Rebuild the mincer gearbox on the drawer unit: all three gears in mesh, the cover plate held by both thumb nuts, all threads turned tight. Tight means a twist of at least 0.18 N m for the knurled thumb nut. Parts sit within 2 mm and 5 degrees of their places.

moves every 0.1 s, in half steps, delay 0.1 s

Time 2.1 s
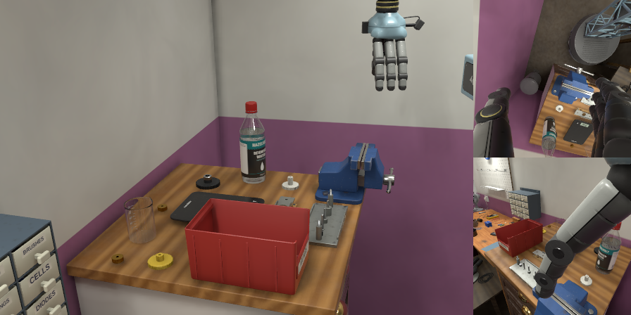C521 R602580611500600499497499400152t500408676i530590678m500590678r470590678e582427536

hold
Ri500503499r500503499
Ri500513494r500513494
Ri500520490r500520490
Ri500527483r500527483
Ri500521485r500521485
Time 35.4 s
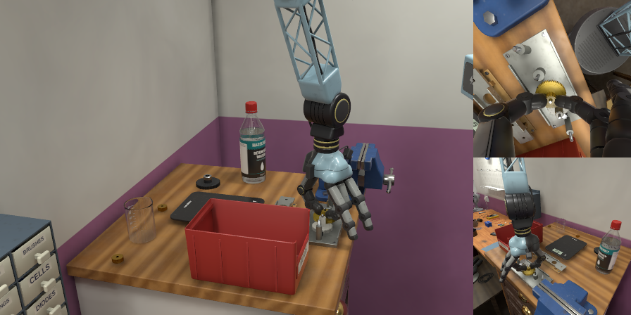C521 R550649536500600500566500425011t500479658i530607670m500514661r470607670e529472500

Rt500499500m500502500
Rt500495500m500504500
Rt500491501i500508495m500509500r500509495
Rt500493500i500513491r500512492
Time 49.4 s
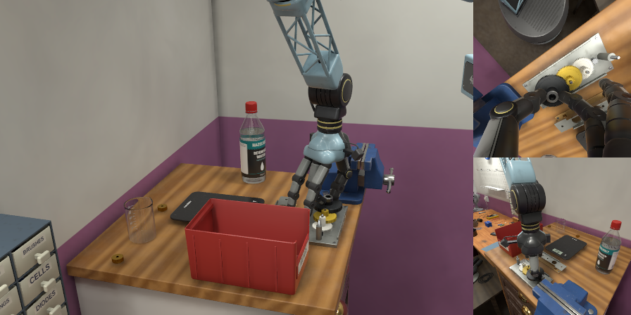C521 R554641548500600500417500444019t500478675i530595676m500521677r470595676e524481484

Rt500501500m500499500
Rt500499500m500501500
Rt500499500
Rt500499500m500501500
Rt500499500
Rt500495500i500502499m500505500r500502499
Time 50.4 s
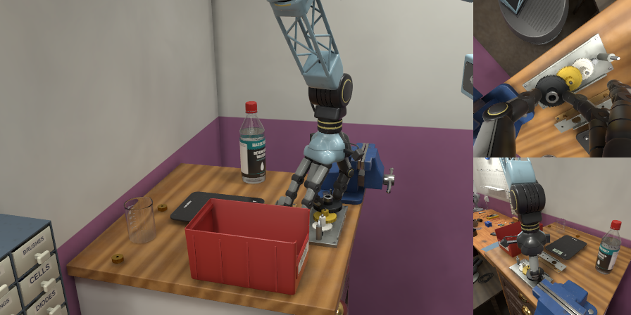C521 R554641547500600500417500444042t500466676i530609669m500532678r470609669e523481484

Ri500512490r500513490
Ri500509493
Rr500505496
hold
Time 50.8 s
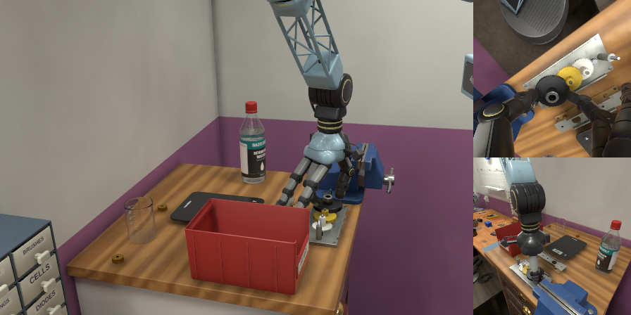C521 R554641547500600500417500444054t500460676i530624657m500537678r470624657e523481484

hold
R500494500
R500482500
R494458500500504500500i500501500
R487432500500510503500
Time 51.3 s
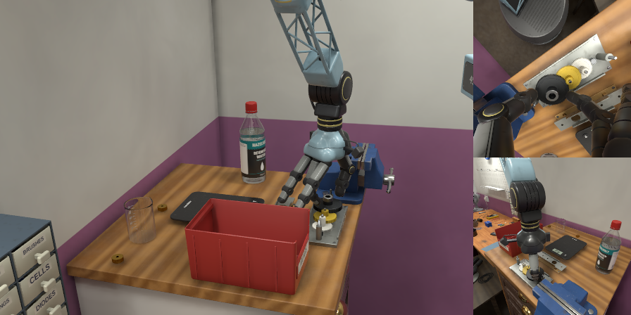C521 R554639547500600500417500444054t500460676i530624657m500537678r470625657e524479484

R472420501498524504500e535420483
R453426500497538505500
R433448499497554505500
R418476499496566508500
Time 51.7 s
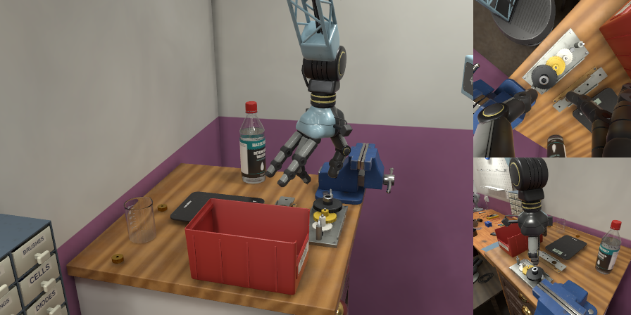C521 R547623547496600499408496462054t500460676i530624658m500537678r470625657e531464481

R413504500499570511500
R413524500499570511500
R422538498499562511500e481532490
R436544499501552510500
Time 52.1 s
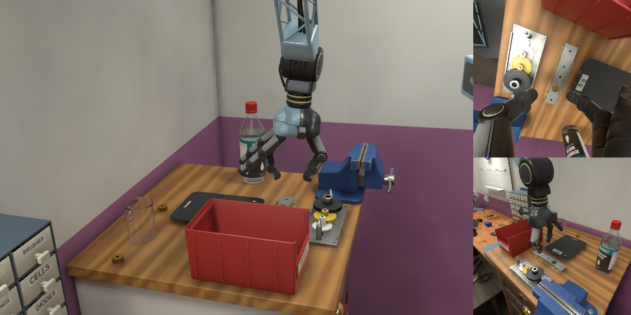C521 R530625547490600501401490511054t500460676i530624658m500537678r470625657e532463478

R456548498501536507500
R476548499501520504500
R492542499503508503500
R498530501
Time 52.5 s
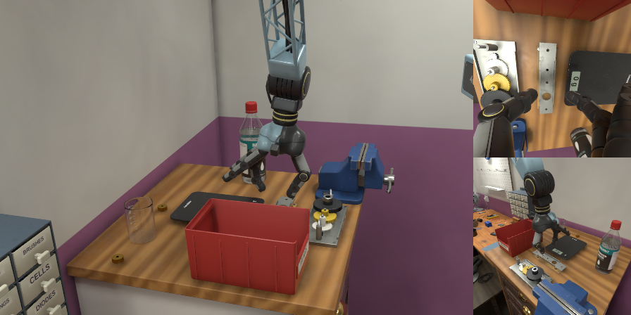C521 R521635547487599504406487533054t500460676i530624658m500537678r470625657e527471478

R502518499
hold
R500502500
R500500500
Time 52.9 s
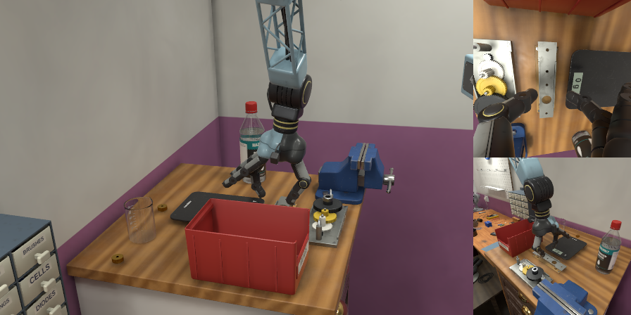C521 R521638547487599505407486533054t500460676i530624658m500537678r470625657e526475479

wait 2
R503508500
R504516502
R507528502499498498500
R510536502e487538506
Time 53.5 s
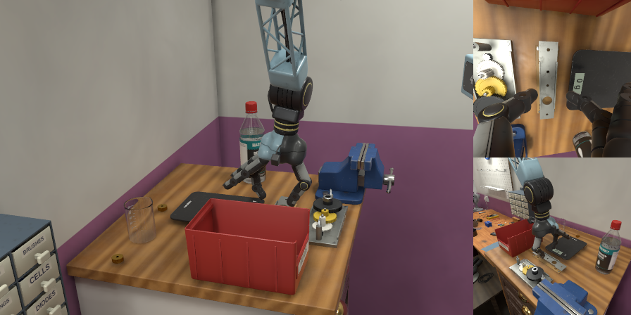C521 R522640547487599505407486533054t500460676i530624658m500537678r470625657e525476479

R508540501500498500500e486544502
R503538500e487540500
R500526500
R500516500
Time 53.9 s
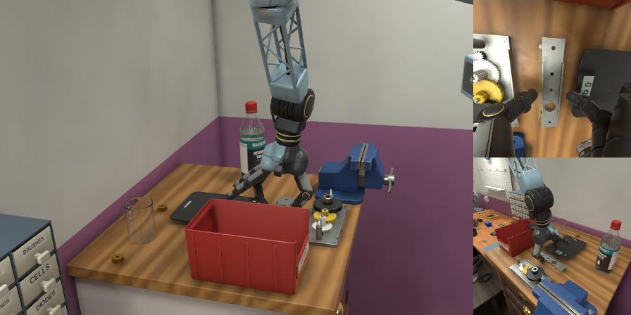C521 R523647547487599505406486532054t500460676i530624658m500537678r470625657e522484480

hold
R500504500
R500502500
hold
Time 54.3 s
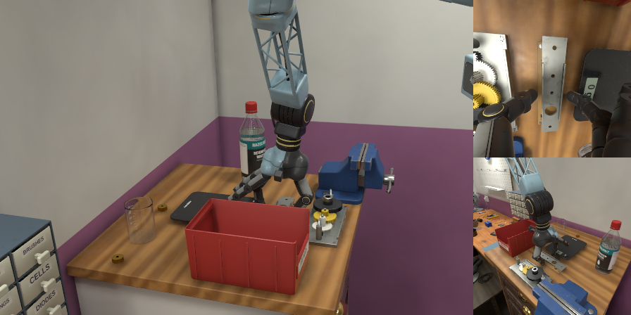C521 R523649547487599505406486531054t500460676i530624658m500537678r470625657e522486480

hold
Rt500502500m500499500
Rt500505500m500496500
hold
Rt500505500m500496500
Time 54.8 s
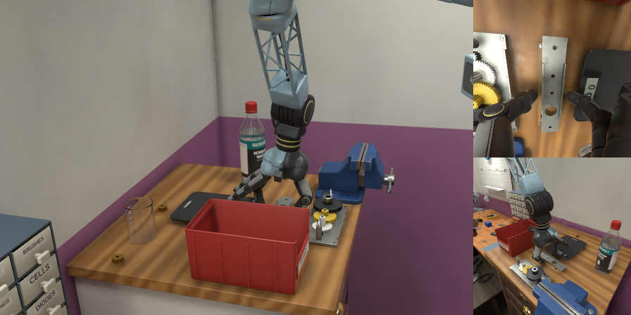C521 R523650547487599505406486532051t500462676i530624658m500536678r470625657e522486480

Rt500505500m500496500
Rt500505500m500496500
Rt500505500m500496500
Rt500505500m500496500
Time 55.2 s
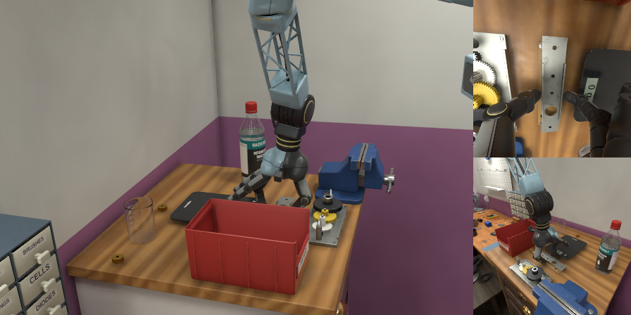C521 R523650547487599505406486532040t500467676i530624658m500531678r470625657e522486480

Rt500501500m500500501
Rt500507498i500499500m500490497r500497502
Rt500514496i500496504m500478493r500493506
Rt500519493i500492506m500470488r500493506
R500498500i500492506m500472489r500492506
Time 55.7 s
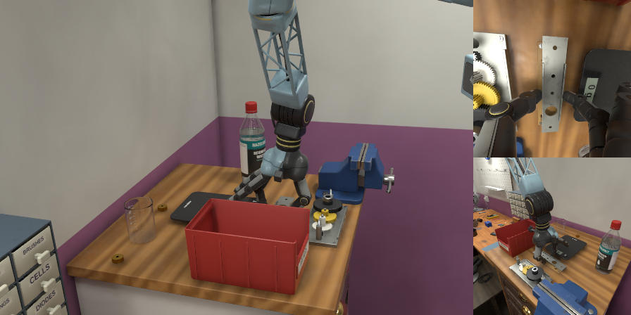C521 R523650547487599505406486532035t500470676i530620661m500529678r470622659e522486480

R500492500t500520493i500492506m500471489r500492506
R502484499i500492505r500492506
R506470498i500492505r500492505
R510456497i500492505r500492505
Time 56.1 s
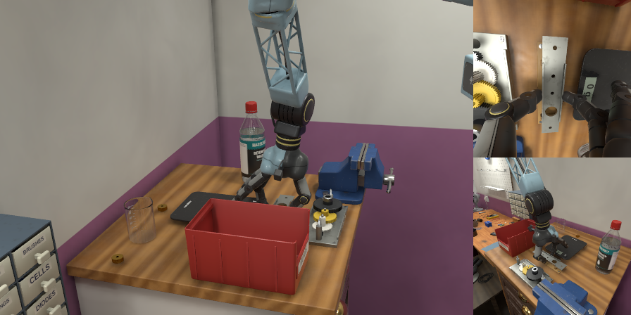C521 R523648547487599505406486532034t500471675i530611668m500528677r470612667e522485480

R523442493i500492505r500492505e519448489
R539436488r500492505e523442483
R561434479e526440481
R576438472e527442482
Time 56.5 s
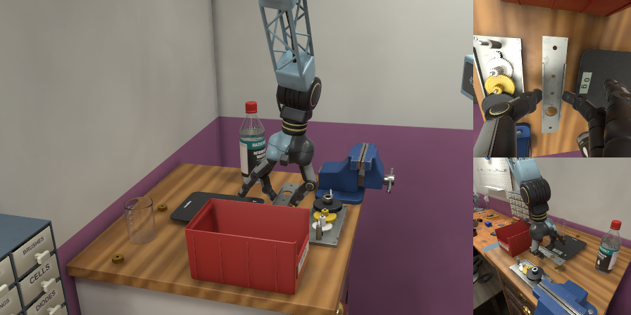C521 R528637546487599505406486532034t500471676i530601674m500528677r470602673e526475478

R585454470e520460483
R582472473e511480485
R570492477e501502489
R553508482e493516495
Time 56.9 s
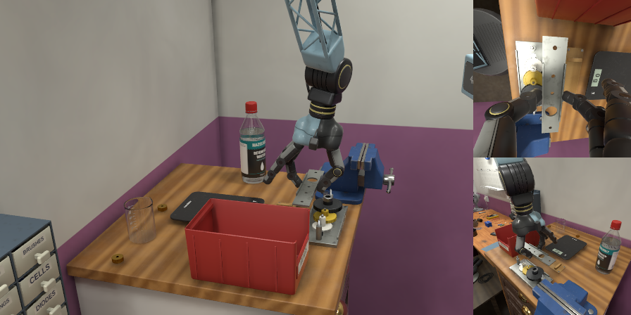C521 R544628540486599505406485532034t500471676i530600675m500528677r470599675e530466474

R531522490e486532499
R513532497499500498500
R502530499
R500520500
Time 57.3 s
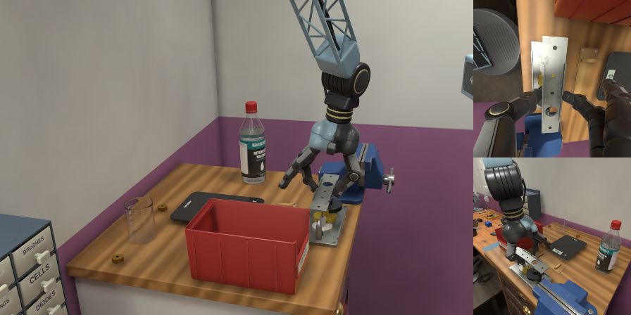C521 R551631538487599504406486532034t500471676i530600675m500528677r470599675e527471473

R500510500
hold
hold
hold
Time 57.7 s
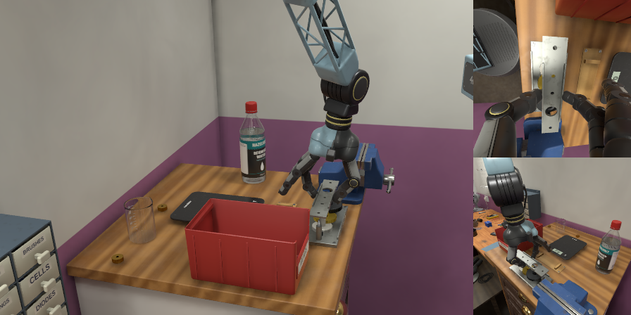C521 R551634538487599504406486532034t500471676i530600675m500528677r470599675e526474473

hold
R503508500
R503516500
R503522500
R500522500502500499500
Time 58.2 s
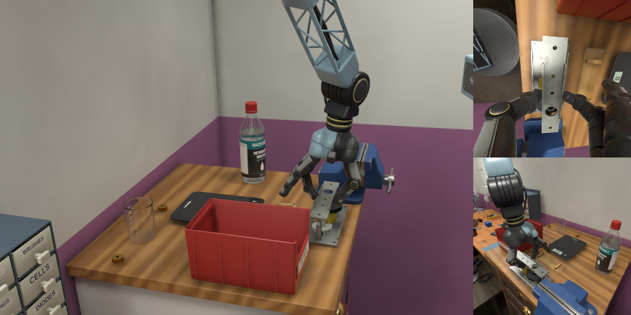C521 R552636538487599504406486532034t500471676i530600675m500528677r470599675e525476474

R502524499e490530495
R500524497e490530495
R500518500e493526498
R501512502
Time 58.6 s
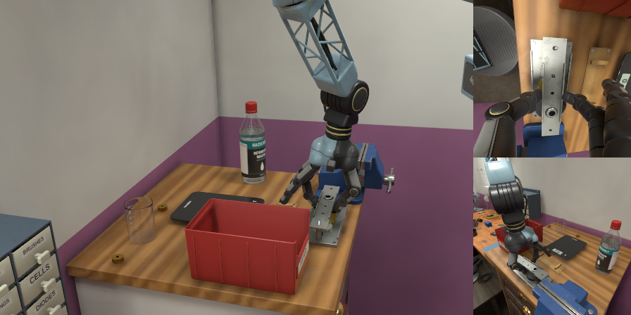C521 R552641538488599505406487532034t500471675i530600675m500528677r470599675e523482473

R500506500
hold
hold
Rt500514496m500478493
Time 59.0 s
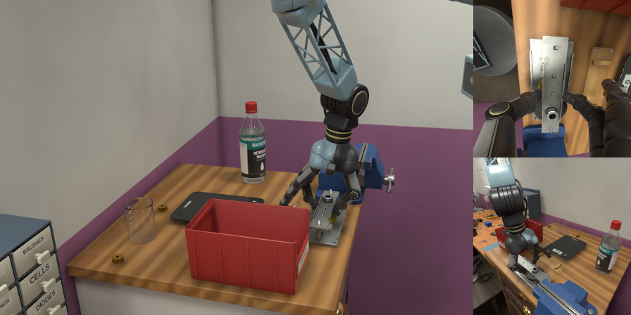C521 R552642538488599505406487532034t500471675i530600675m500528677r470599675e523484473

Rt500505499m500492499
Rt500499500m500500501
Rm500500499
Rt500499500m500500499
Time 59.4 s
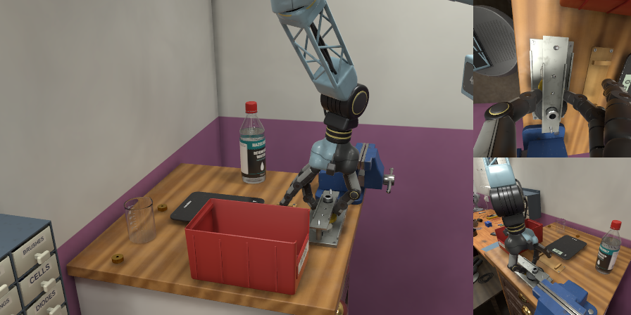C521 R552642538488599505406487532037t500470676i530600675m500530678r470599675e523484473

Rt500499500m500500499
Rt500497500m500502500
Rt500493500i500508495m500505500r500508495
Rt500493500i500514491r500515491
Rt500496500i500519487r500516490
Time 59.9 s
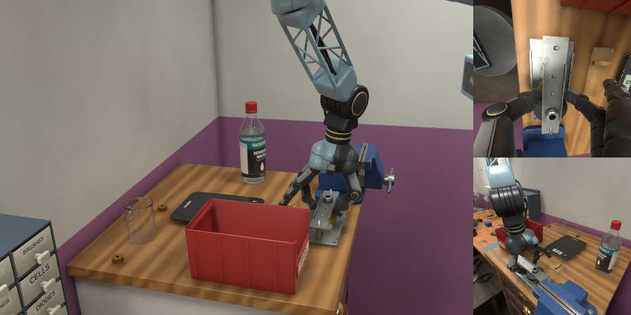C521 R552643538488599505406487532045t500465676i530604672m500534677r470603673e523484473

Ri500514490m500500501r500514490
Ri500511491r500509493
R500498500r500507494
R501488502i500504496r500506495
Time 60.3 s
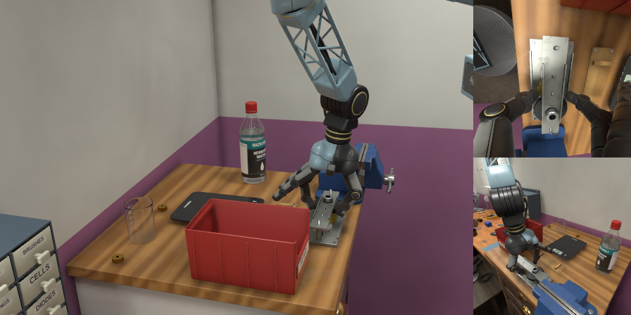C521 R552643538488599505406487532049t500463676i530621660m500535678r470620661e523484473

R500472500
R496452498500498500500e520444499
R486436496499496498500i500501499e530426493
R458430491499490498500
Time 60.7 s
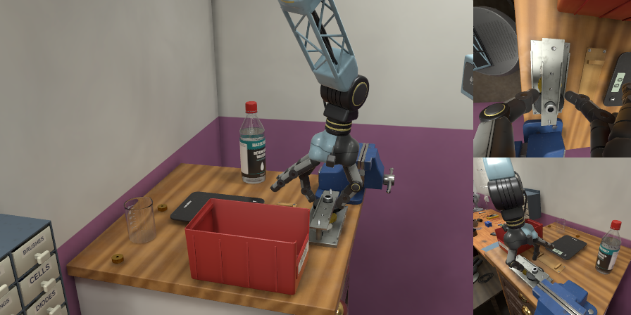C521 R551636537487599505406487531048t500463676i530624657m500535678r470623658e525478473

R428432483500484497500
R403440475502478496500e547416468
R387448472502474496500e539438462
R379456469500472497500e528464458
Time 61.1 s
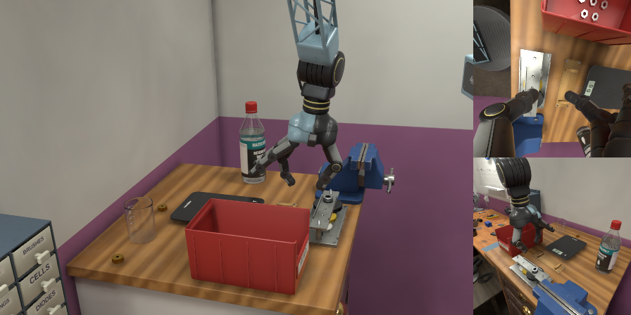C521 R536622533489599503402488519048t500463676i530624657m500535678r470624658e534460468

R376462469500472497500e518484456
R376470469502472496500e508502451
R376474469502470496500e500516450
R376478469500470497500
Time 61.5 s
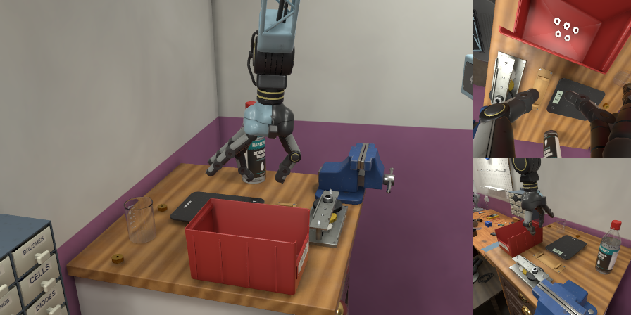C521 R511615527491600502400491498048t500463676i530624657m500535678r470624658e538455459

R376482469500470497500
R373486468502472499500
R375492467502472499500
R374496466502470499500
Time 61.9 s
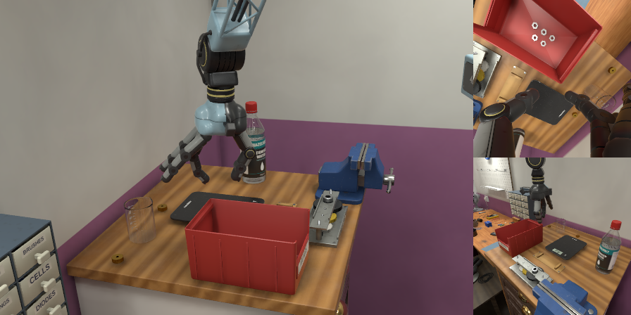C521 R485611521494600501403494478048t500463676i530624657m500535678r470624658e536462450

R375500467502470499500
R376506469503470500500
R376514469503470500500e471564509
R376524469503472500500e467574517
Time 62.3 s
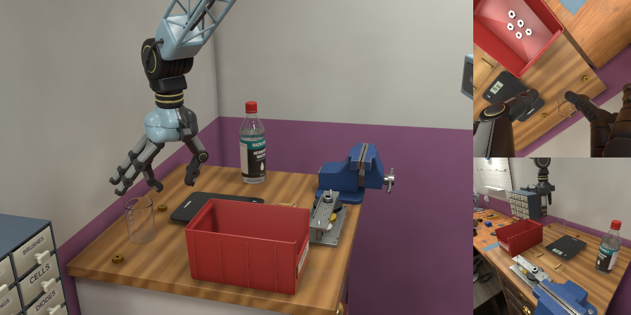C521 R460612514496600502410497457048t500463676i530624657m500535678r470624658e531475447

R380534470502472499500e465584524
R388552470503474500500e466592528
R399566473501476502500e467602536
R419580479500480503500e471602537
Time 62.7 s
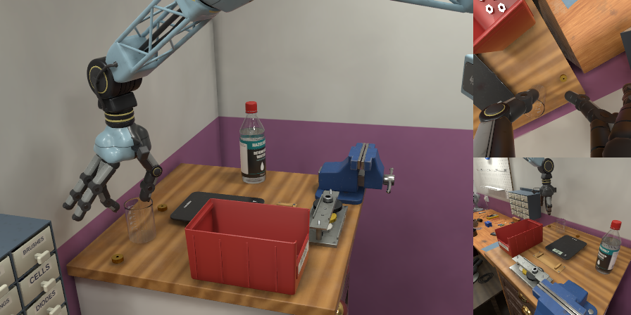C521 R435620508498600504420501440048t500463676i530624657m500535678r470624658e524492451

R444588487500486503500
R471582493
R490570498
R498546501
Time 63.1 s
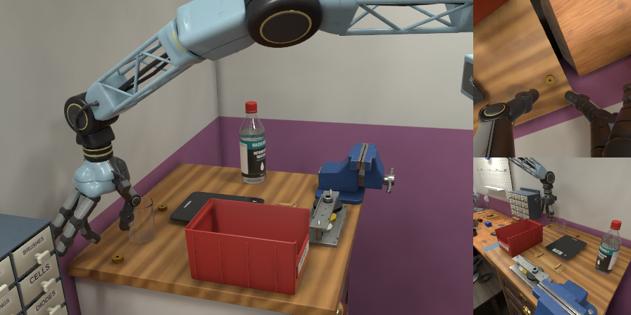C521 R425636505498600504425501434048t500463676i530624657m500535678r470624658e519513458

R501528502
R501512502
R501506502
hold
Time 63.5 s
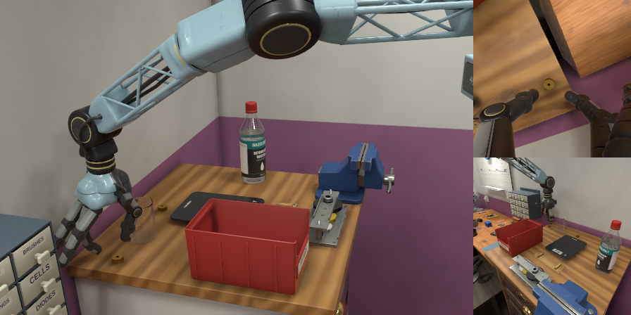C521 R425642505497600504425500434048t500463676i530624657m500535678r470624658e519518459

hold
hold
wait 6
R506510500500498500500t500503500m500496500
R510524502t500505500
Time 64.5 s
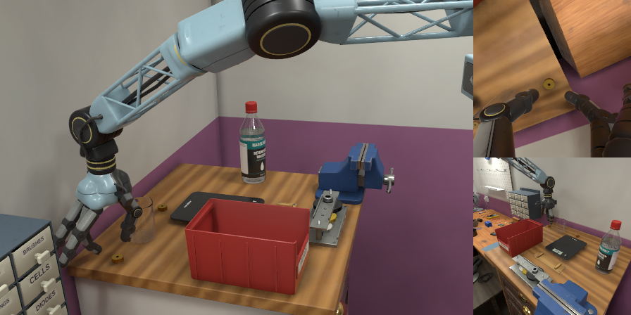C521 R425642506496600504425500434048t500463676i530624657m500535678r470624658e519518459

R511540504t500501500m500499499
R507544502t500505499i500498502m500492498r500499500
R506538500t500501500i500501500m500499500r500501499
R503526500t500503500i500500501m500496500
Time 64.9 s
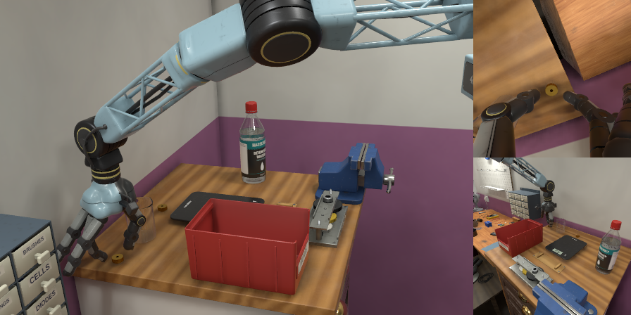C521 R427649506497600504425500433041t500466676i530624657m500530677r470623659e518522459

Rt500508498i500494505m500489497r500500499
R500508500t500500501i500499500m500502501r500504496
Ri500503497m500505501
Ri500507494r500503497
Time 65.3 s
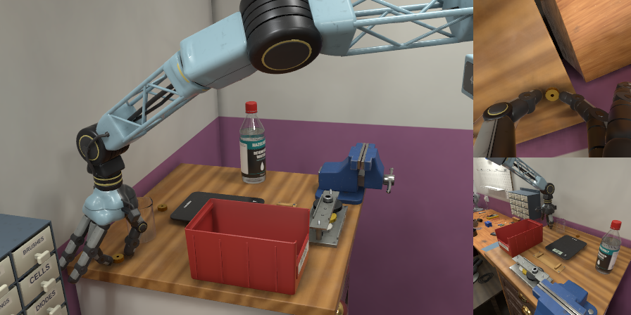C521 R427651506497600504425500433030t500470675i530618663m500523676r470619662e518524460

Rr500503497
Rt500498501i500504496m500503501
Rt500500501m500500501r500506495
R500504500t500504501i500501499m500496501
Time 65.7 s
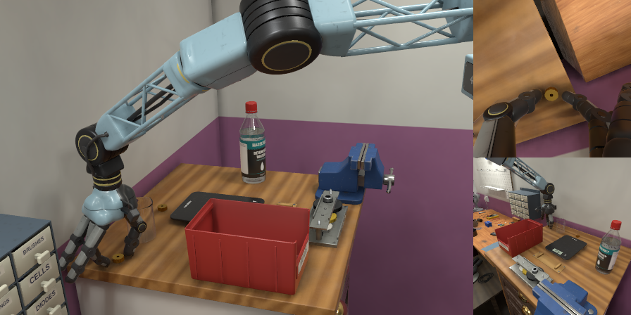C521 R427651506497600504425501433036t500469675i530624658m500529678r470619662e518524460

R500502500
Rt500505500m500495500
Rt500506500m500494500
Rt500506500m500494500
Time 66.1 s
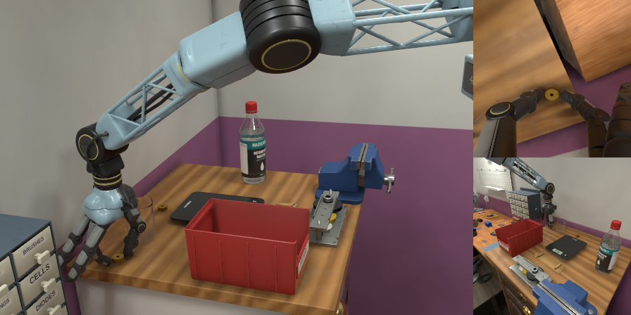C521 R427651506497600504425500433031t500471676i530623659m500525678r470624658e518524460

Rt500506500m500494500
Rt500506500m500494500
Rt500502499m500497499
R500504497t500505498i500500499m500493497r500499501
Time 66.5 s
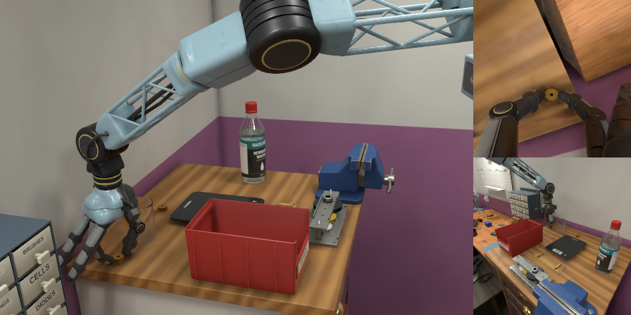C521 R427651506497600504425500433022t500475677i530623659m500520679r470624657e518524460

Rt500507497i500497503m500489495r500495504
Rt500509497i500493506m500488495r500491508
R499502498i500492506
R499494498i500492506r500492506
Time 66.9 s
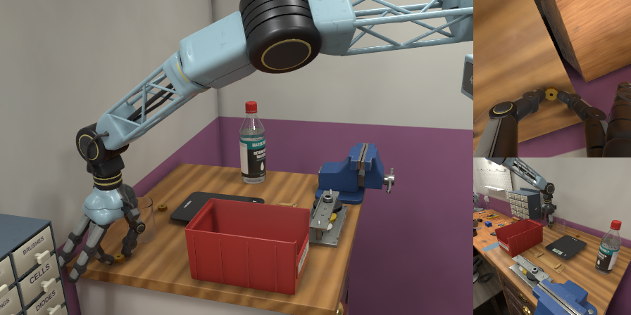C521 R427651506497600504425500433020t500476676i530619662m500519678r470620661e518523459

R500484500i500493505r500492506
R500466500t500507498i500493504m500490497r500492505
R503448500t500505498i500495503m500494498r500494504e500456494
R512430505500502500500t500504499i500498501m500495499r500499501e502436490
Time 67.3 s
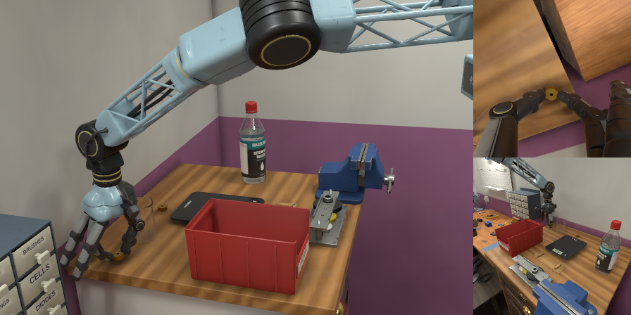C521 R427648506496600504425500433019t500476676i530609669m500519678r470610669e518521459

R529420512500506500500i500498501m500494498r500499500e509418482
R555416522500512500500i500499500r500502498
R578420530500516497500t500505498i500499500m500492497
R597432541500520497500t500506498i500497501m500491497r500497502
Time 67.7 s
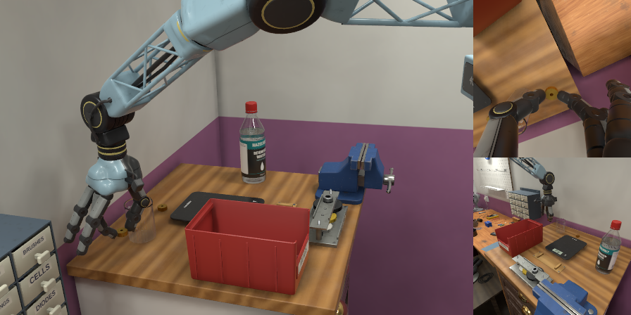C521 R433633508496600504423499437020t500476676i530605671m500520678r470607670e520504455

R607444546500522497500t500507498i500494503m500490497r500493504
R612454549500522497500t500507498i500493504m500489496r500492505
R617462548500524497500t500508497i500494503m500488495r500494503e524424498
R617470548500524497500i500495502r500495502
